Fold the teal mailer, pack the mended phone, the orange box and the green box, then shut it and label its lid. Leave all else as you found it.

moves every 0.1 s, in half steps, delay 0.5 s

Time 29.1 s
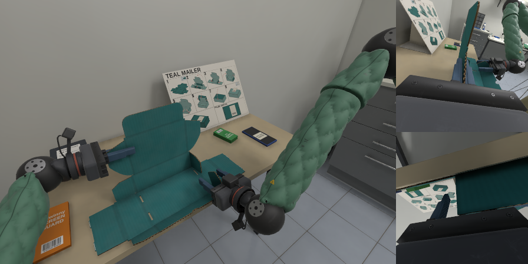C533 R507617364446524580417500444060e621527375 L452587363583509555556497417003e430615212

R484498530485502489500
R485502527483502487500
R487506525481500486500
R488506521481500488500e498500500
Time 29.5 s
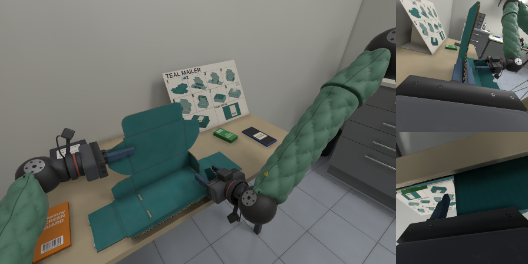C533 R503615369445529579418499443060e624526375 L452587363582509556556498417003e430616212

R495502513e494502499
hold
hold
R502498500498502500460
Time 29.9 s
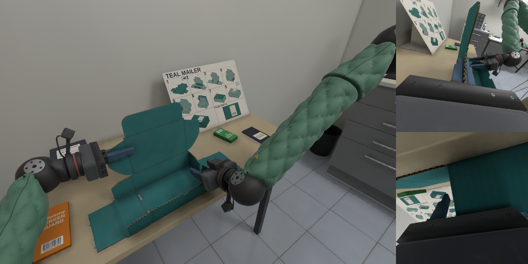C533 R499616375449542575417500444060e626524375 L452587363582509556556497417003e430615212

R502498500498502500460
R502498502500502500460
R502498502500500500460
R502498500500500500470
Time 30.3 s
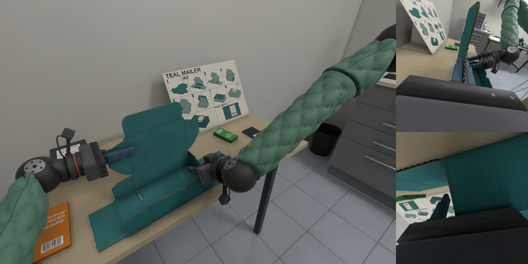C533 R498617377451549572418500443060e626523375 L452587363582509556557498418003e430616212

hold
hold
hold
hold
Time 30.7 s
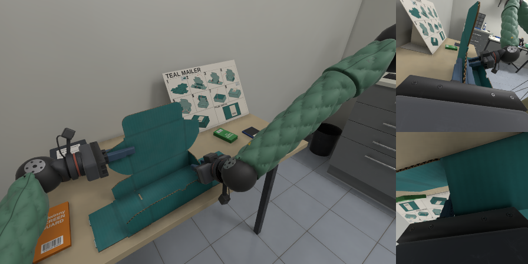C533 R498617377451550571418500443021e626523375 L452587363582509556557498418003e430615212

hold
L506502499498502498517
R502498500500502500500
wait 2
L483494485500500500500
L450494463
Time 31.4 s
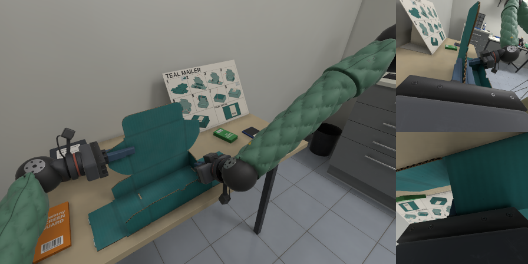C533 R498617377451550571418500443003e627523375 L452587363583509556556498417003e430615212

L423496444
L416498439500500502500e492488471
L429500441504502511488
L454506446511504522500
